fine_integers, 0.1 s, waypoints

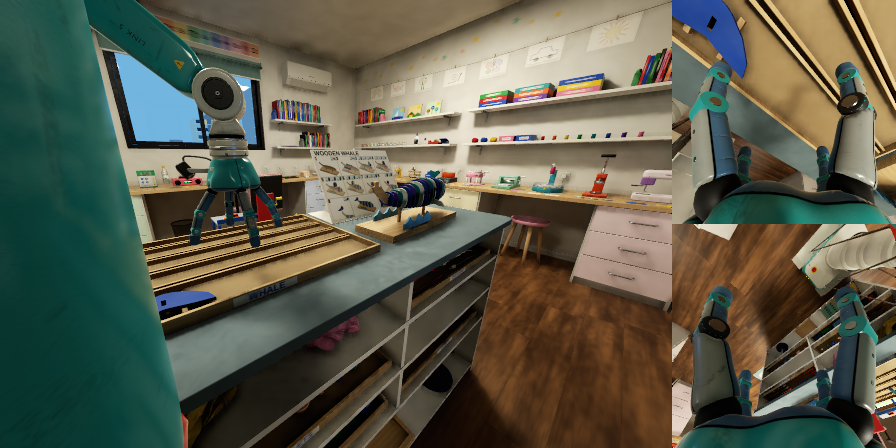R 371 -196 1179, 0 0 -100, 0 100 0, 126, tips 0 -73 123, 72 0 123, 0 72 123, -72 0 123. L 239 488 956, 1 0 -100, -1 100 0, 126, tips 0 73 123, 73 0 123, 0 -73 123, -73 0 123. Base. Head 52 17. Camera 134 73 1088, 59 75 -30, 78 -62 0
37078,-19601,117919,5,-31389,-19,12610,0,-7256,12322,7238,0,12327,0,7238,12328,-7239,0,12327,23896,48775,95612,-96,31294,-42,12610,0,7268,12336,7302,0,12291,0,-7310,12287,-7261,0,12297,0,0,0,9014,3018

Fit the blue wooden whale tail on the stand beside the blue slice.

37172,-19601,117881,5,-31395,-18,12610,0,-7253,12323,7235,0,12329,0,7235,12329,-7235,0,12329,23903,48773,95609,-96,31294,-42,12610,0,7321,12358,7310,0,12292,0,-7300,12294,-7319,0,12265,-7706,0,1,8955,3011
